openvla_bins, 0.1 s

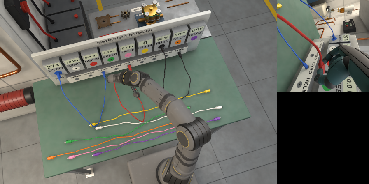R -114 -69 1092, -8 -18 98, -100 2 -8, 4, tips 14 26 91, 16 47 92, 5 38 53. Base. Camera 1181, -1 -37 -93

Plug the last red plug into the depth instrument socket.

111 126 130 132 127 120 0 128 128 128 128 128 128 128 128 128 128 128 128
